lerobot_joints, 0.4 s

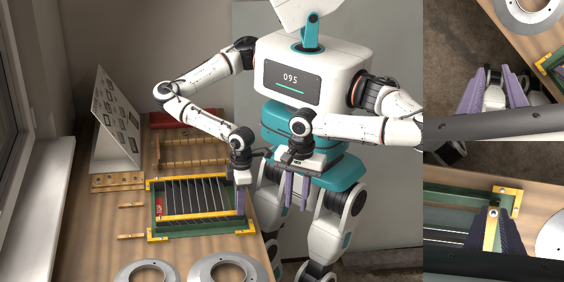R joints 72 22 -100 116 68 -83 137, 313 -44 65, 0 0 -100, 64 77 0, 22. L joints 108 50 -106 129 -82 81 94, 341 180 218, -1 0 -100, 30 -95 0, 31. Torso joints 375. Base. Camera 1353 814 1135, -62 -59 -52, -68 73 -1
{"right_j1.pos": 72.2, "right_j2.pos": 22.3, "right_j3.pos": -99.6, "right_j4.pos": 116.4, "right_j5.pos": 67.6, "right_j6.pos": -83.3, "right_j7.pos": 136.9, "right_grip.pos": 17, "left_j1.pos": 108.2, "left_j2.pos": 49.8, "left_j3.pos": -106.5, "left_j4.pos": 128.9, "left_j5.pos": -82.0, "left_j6.pos": 80.7, "left_j7.pos": 94.1, "left_grip.pos": 24, "t1.pos": 375.4, "forward.pos": 0.0, "left.pos": 0.0, "turn_left.pos": 0.0}

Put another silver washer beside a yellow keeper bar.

{"right_j1.pos": 74.5, "right_j2.pos": 29.9, "right_j3.pos": -96.8, "right_j4.pos": 121.0, "right_j5.pos": 70.6, "right_j6.pos": -84.8, "right_j7.pos": 138.5, "right_grip.pos": 17, "left_j1.pos": 108.2, "left_j2.pos": 49.7, "left_j3.pos": -106.5, "left_j4.pos": 128.9, "left_j5.pos": -82.1, "left_j6.pos": 80.7, "left_j7.pos": 94.2, "left_grip.pos": 24, "t1.pos": 376.0, "forward.pos": 0.0, "left.pos": 0.0, "turn_left.pos": 0.0}
